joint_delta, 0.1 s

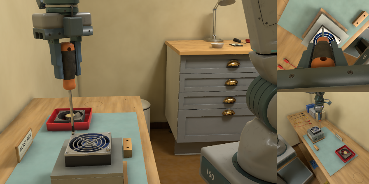R joints 16 12 -4 97 1 71 -140, 491 -147 274, -1 0 -100, -86 -51 1, 32. Torso joints 462. Camera 504 438 408, -27 -91 -30, -96 28 0

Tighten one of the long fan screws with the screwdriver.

R500502500507500492500490
